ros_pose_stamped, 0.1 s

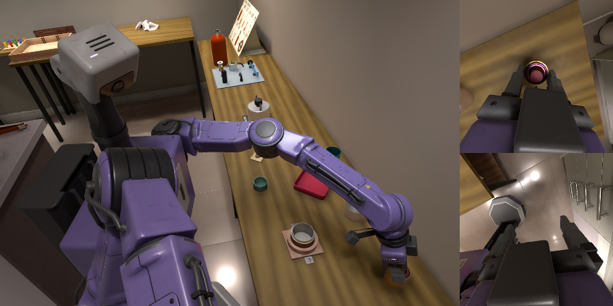R 328 -492 290, 0 0 -100, 0 -100 0, 94. L 672 -44 64, 32 -12 -94, -34 -94 0, 49. Base. Camera 337 -438 800, -11 76 -65, 99 6 -9
right_pose: {position: {x: 0.3284, y: -0.4915, z: 0.2899}, orientation: {x: -1.000, y: 0.000, z: 0.000, w: 0.000}}
right_gripper: {position: 0.0940}
left_pose: {position: {x: 0.6724, y: -0.0443, z: 0.0640}, orientation: {x: 0.971, y: -0.169, z: 0.169, w: 0.031}}
left_gripper: {position: 0.0488}
base: {forward: 0.0000, left: 0.0000, turn_left: 0.000}

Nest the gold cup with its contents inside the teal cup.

right_pose: {position: {x: 0.3283, y: -0.4913, z: 0.2899}, orientation: {x: -1.000, y: 0.000, z: 0.000, w: 0.000}}
left_pose: {position: {x: 0.6716, y: -0.0417, z: 0.0866}, orientation: {x: 0.971, y: -0.169, z: 0.169, w: 0.032}}
left_gripper: {position: 0.0414}
